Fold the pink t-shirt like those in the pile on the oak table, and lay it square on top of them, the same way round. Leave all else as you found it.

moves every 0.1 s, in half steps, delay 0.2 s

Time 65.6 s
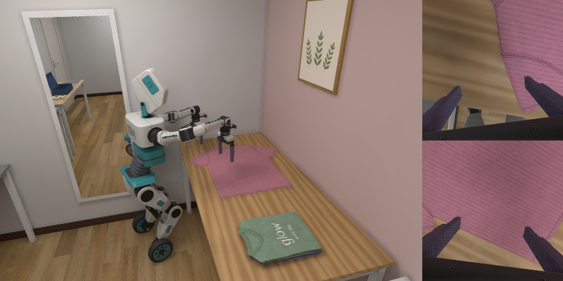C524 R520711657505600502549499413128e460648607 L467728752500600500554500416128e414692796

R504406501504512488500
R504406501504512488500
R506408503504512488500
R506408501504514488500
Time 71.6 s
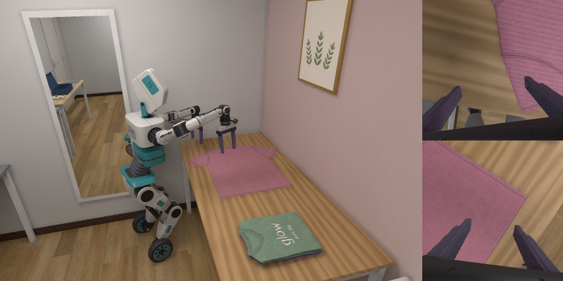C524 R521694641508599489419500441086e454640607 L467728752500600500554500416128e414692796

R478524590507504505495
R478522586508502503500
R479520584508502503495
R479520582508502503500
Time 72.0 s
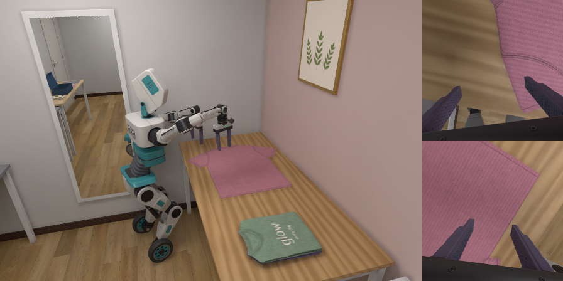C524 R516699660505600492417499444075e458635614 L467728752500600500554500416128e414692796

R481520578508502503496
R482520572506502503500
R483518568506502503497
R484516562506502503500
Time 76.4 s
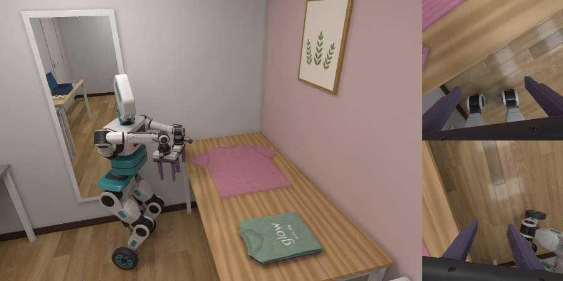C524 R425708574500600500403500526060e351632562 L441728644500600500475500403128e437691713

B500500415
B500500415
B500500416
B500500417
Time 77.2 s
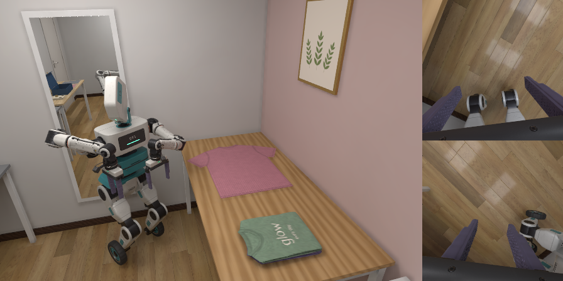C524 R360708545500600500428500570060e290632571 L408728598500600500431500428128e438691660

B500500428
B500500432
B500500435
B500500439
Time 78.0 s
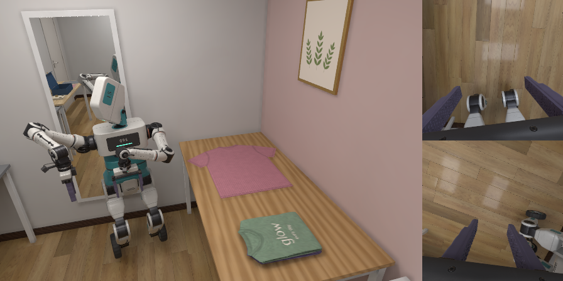C524 R305708547500600500461500592060e250632598 L370728578500600500408500460128e422691623

L502500500 B500500463
B500500468
B500500474
B500500480
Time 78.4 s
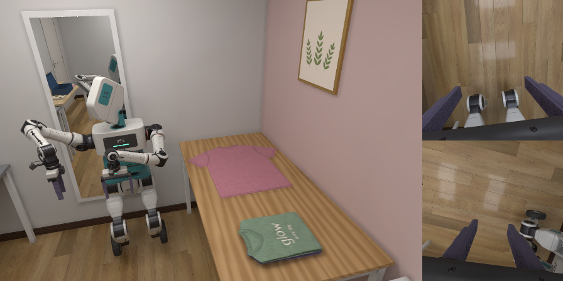C524 R290708552500600500472500596060e241631608 L358728574500600500404500471128e414692613

B500500486
R502500498 L502500500 B500500491
B501500496
B507500500
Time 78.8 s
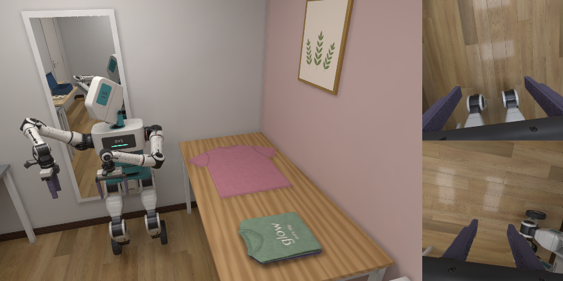C524 R284708554500600500476500597060e238631613 L353728574500600500403500476128e411692610

B519500501
B532500500
B543500500
B551500500
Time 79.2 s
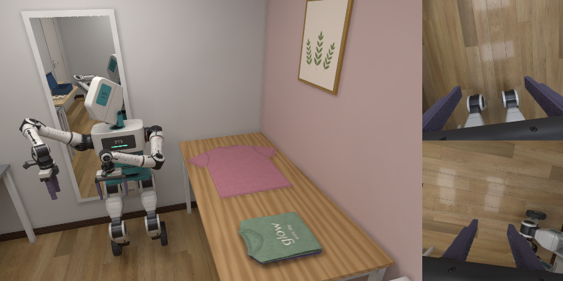C524 R286708547500600500476500597060e240631605 L354728567500600499403500476128e413692602

B558500500
B562500500
B564500500
B562500500
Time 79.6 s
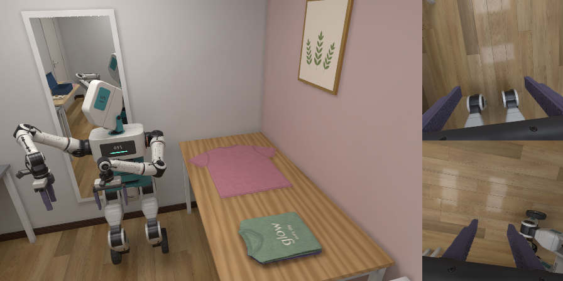C524 R292708523500600500476500597060e246631582 L360728543500600500403500476128e419692579

B558500500
B551500500
B543500500
B532500501
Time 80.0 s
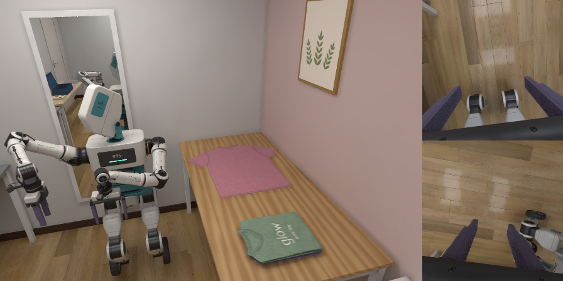C524 R298708498500600500476500597060e252631557 L367729517500600500403500476128e425692554

B520500501
hold
B501500503
B499500509
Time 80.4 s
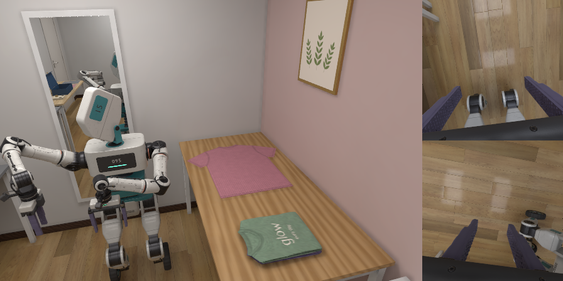C524 R300708488500600501476499597060e254631547 L369729508500600500403500476128e428692544

B500500517
B500500524
R502500500 L502500500 B501500530
B501500536
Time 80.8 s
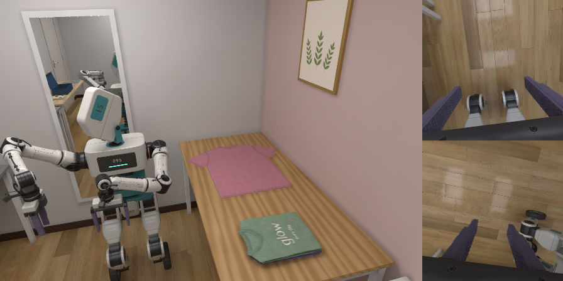C524 R306708486500600500472500596060e258631543 L374728509500600500404500471128e431692548

R502500498 B500500543
B500500549
B500500554
L502500500 B500500559
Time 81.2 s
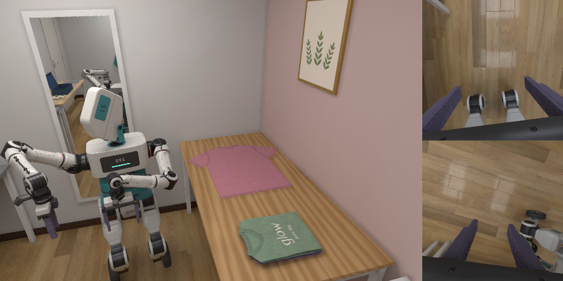C524 R324708481500600500460500592060e268631531 L388728513500600500409500459128e439692559

B500500564
B500500568
R502500500 B500500572
B500500575
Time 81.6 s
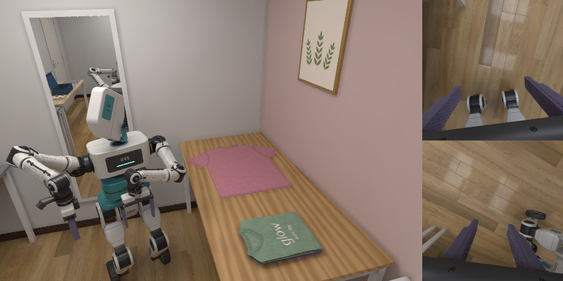C524 R350708478500600500443500582060e287631516 L408728521500600500418500443128e449692576

B500500578
B500500581
B500500582
B500500583
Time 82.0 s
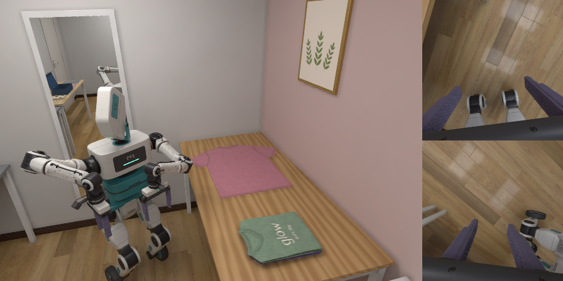C524 R384708481500600500425500566060e313631503 L429728537500600500434500425128e456692600

B500500584
B500500584
B500500583
B500500582
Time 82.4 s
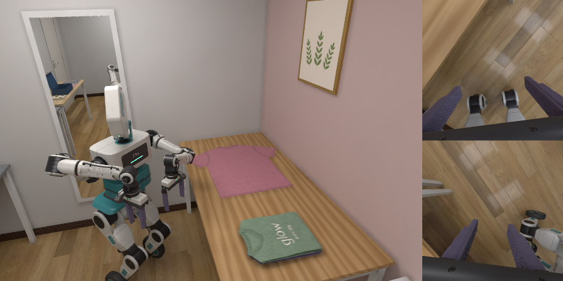C524 R417708493500600500411499545060e343631497 L447728559500600500455500411128e457692627

B500500580
B500500578
B500500575
B500500572
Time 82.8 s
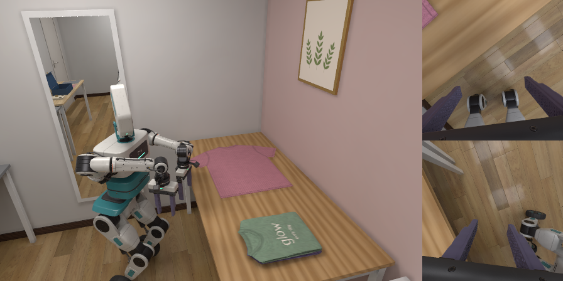C524 R446708513499600500402499522060e373631498 L458728583500600500478500402128e452692652

B500500568
B500500563
B500500558
B500500554
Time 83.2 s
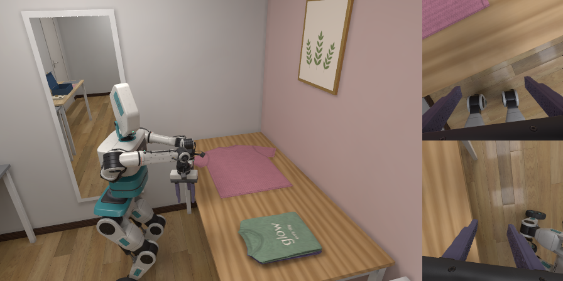C524 R465708534499600500400499501060e397631504 L463728606500600500499500400128e443692672

B500500548
B500500542
R498500498 B500500536
L500500498 B500500530
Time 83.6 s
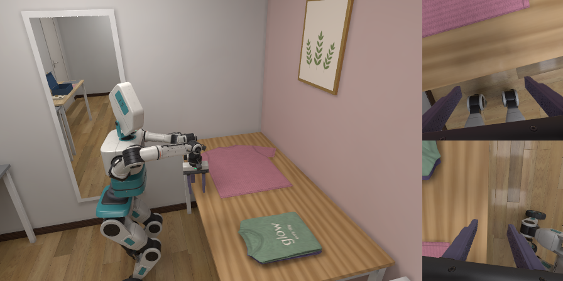C524 R476708552500600500401500486060e414631512 L464728622500600500514500401128e434692684

B500500523
R500500498 B500500516
L500500498 B500500509
hold
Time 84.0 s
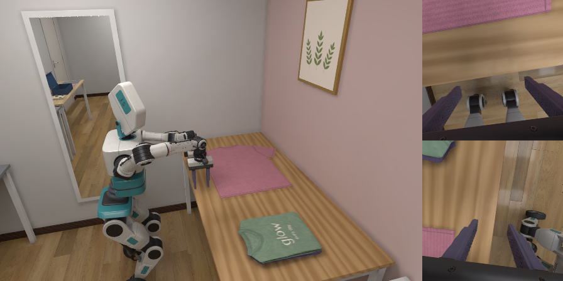C524 R481708561500600500402500479060e421631517 L463728630500600500521500402128e428692690

hold
L500502514500508500497e499490518
L500504528500514500494e496482538
L498506538500518500500e495480544
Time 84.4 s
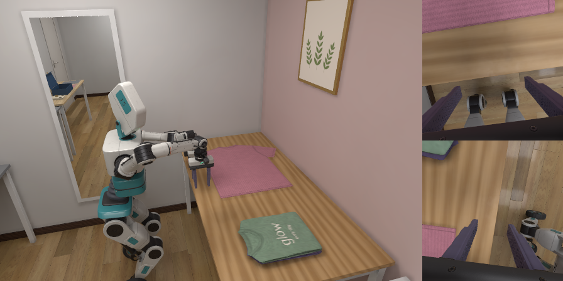C524 R481708561500600500402500479060e421631517 L463729632500600500519500402128e428691691

L498506538500520500496e493478545
L499506542500522500500e490478547
L497506546500524502495e486478552
L496508550500526502500e484478552
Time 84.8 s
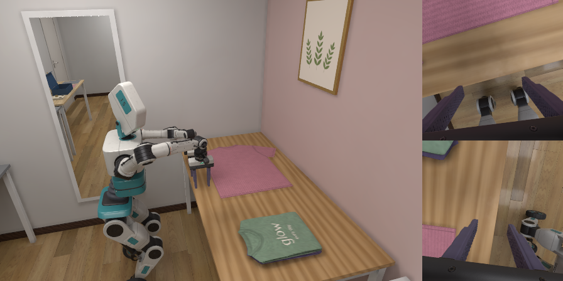C524 R481708561500600500402500479060e421631517 L463730640501600500505500400118e426686702

L498508552500528500495e482474552
L499508555500530500500e480472549
L499508557500530500495e476482551
L497510558500530500500e474494549
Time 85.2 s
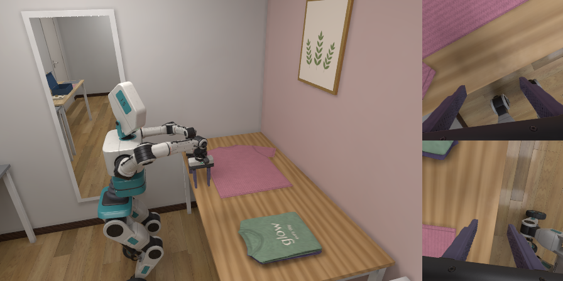C524 R481708561500600500402500479060e421631517 L462732652501600500483500401108e422681713

L496510562500532502494
L498508562500534502500
L498510562500534500494
L498512564502534500500
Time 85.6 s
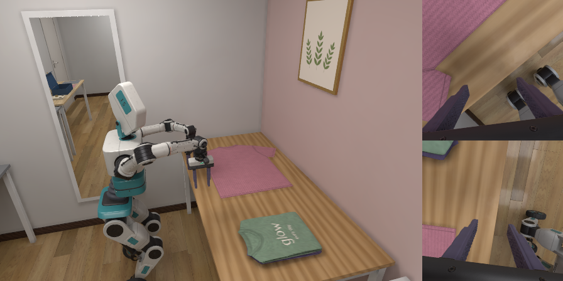C524 R481708561500600500402500479060e421631517 L462734665500600499460499408097e416681723

L498512564502534500494
L498510564500534500500
L498508564500534500495
L498510564500532500500
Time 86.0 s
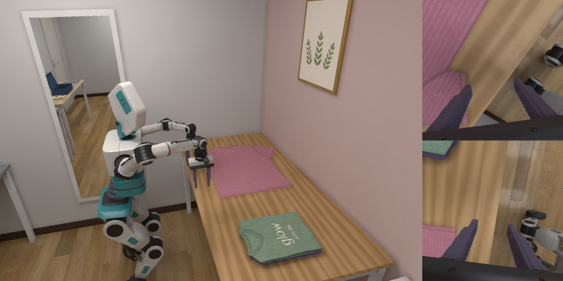C524 R481708561500600500402500479060e421631517 L461736679500600499437500422085e409683732

L498510562500532500495
L498510561502532500500
L499508559502530500495e472494524
L497508556500530500500
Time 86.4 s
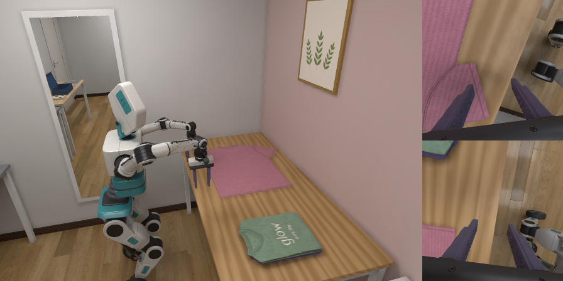C524 R481708562500600500402500479060e421631517 L461738693500600499420500440075e402684738

L498508552500528500496
L498510548500526500500
L499508546500524500497
L499506544500524498500
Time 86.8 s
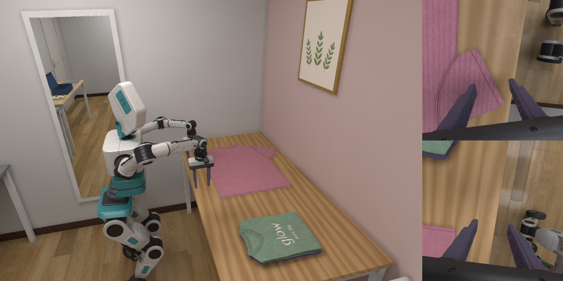C524 R481708562500600500402500479060e421631517 L460740704500600499409499458066e397683743

L500506540502522498497
L498506538502518500500
L499506532500516500500
L499502518500510500500
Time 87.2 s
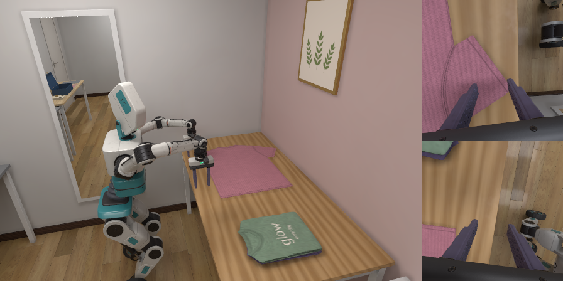C524 R481708561500600500402500479060e421631517 L460741713500600500403500474060e393684745

hold
L500500500
hold
hold
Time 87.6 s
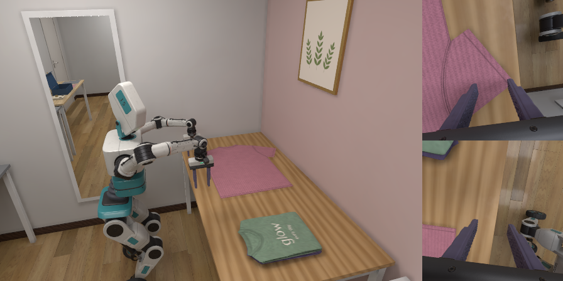C524 R481708561500600500402500479060e421631517 L460742716500600500402500478060e391684746

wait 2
R501498496
R504494488502502498500
R507490479507506497500
R511486471509506495500e477506476
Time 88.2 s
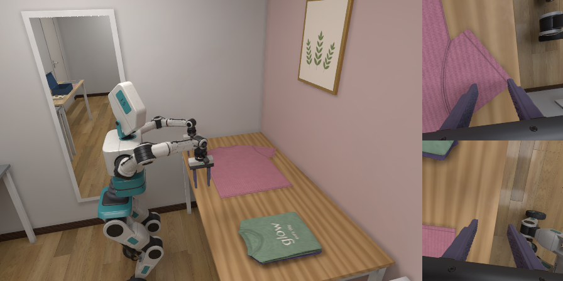C524 R481708560500600501402500479060e421632516 L460742716500600500402500478060e391684746

R512482463509508493500e472506471
R513480457511508492500e467512464
R512480451516510490500e464518460
R512482447518510491500e461526455
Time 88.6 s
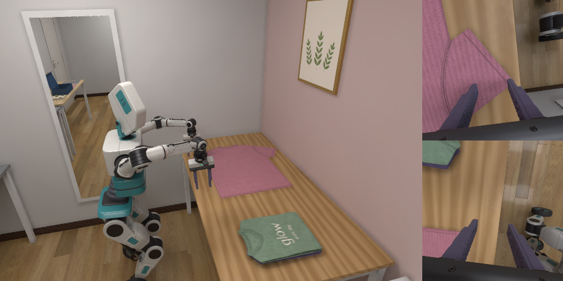C524 R484704553505599508401507485060e415634509 L460742716500600500402500478060e391684746

R511482445520510489500e461534453
R511488443522510489500e459542453
R511494445526510488500e459548455
R510500451528508488500e463558456
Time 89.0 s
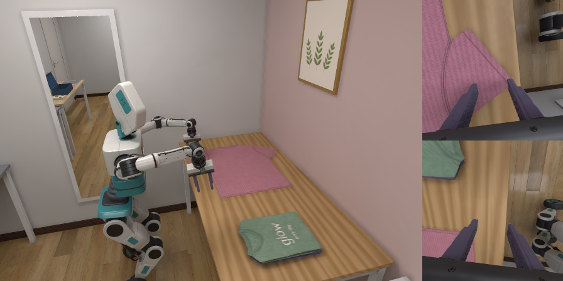C524 R486700541515596523401516494060e406641499 L460742716500600500402500478060e391684746

R511506459528504488500e468570458
R511514467530502487500e475578464
R515522482532500487500e482584471
R520526499535496485500e493590479
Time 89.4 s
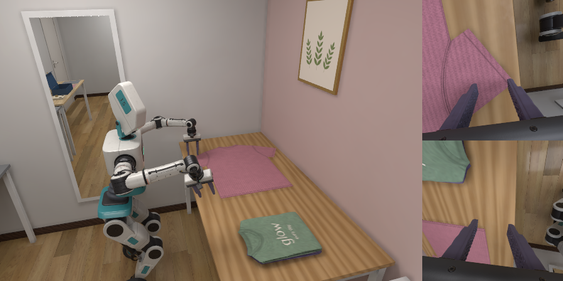C524 R489701532525586544404526503060e399657490 L460742716500600500402500478060e391684746

R525528518535492485500e506598487
R530530539535490485500
R534532556532486487500e531594509
R535534572530484491500e547594522
